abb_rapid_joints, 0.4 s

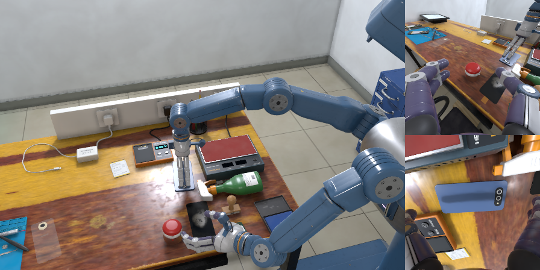R joints 115 17 42 -6 -70 -96, 687 -391 45, 1 1 -100, 14 99 2, 126, tips 0 -102 126, 12 102 129, -12 102 129. L joints 132 -16 89 123 -51 -48, 714 -46 150, 58 -75 -31, -79 -61 0, 86, tips 0 52 146, 12 -51 147, -12 -51 147. Torso joints 559. Camera 864 622 1061, -19 -74 -64, -97 25 -1
T_ROB_R: MoveAbsJ [115.0,17.0,42.4,-6.2,-70.2,-95.5], vmax, fine, tool0;
T_ROB_R: g_MoveTo 126.1;
T_ROB_R: Set_thumb [0.0,-101.5,125.8];
T_ROB_R: Set_index [11.5,101.8,129.0];
T_ROB_R: Set_middle [-11.5,101.8,128.9];
T_ROB_L: MoveAbsJ [132.2,-15.6,89.2,122.6,-51.3,-48.0], vmax, fine, tool0;
T_ROB_L: g_MoveTo 86.0;
T_ROB_L: Set_thumb [0.0,52.3,145.6];
T_ROB_L: Set_index [11.5,-50.8,146.9];
T_ROB_L: Set_middle [-11.5,-50.8,146.9];
Set_torso [558.7];

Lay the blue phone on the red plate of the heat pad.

T_ROB_R: MoveAbsJ [111.5,16.9,40.6,-5.4,-69.2,-96.1], vmax, fine, tool0;
T_ROB_R: Set_thumb [0.0,-94.3,132.4];
T_ROB_R: Set_index [11.5,92.3,134.4];
T_ROB_R: Set_middle [-11.5,91.9,134.5];
T_ROB_L: g_MoveTo 86.2;
T_ROB_L: Set_thumb [0.0,52.6,145.5];
T_ROB_L: Set_index [11.5,-51.2,146.9];
T_ROB_L: Set_middle [-11.5,-51.2,146.9];
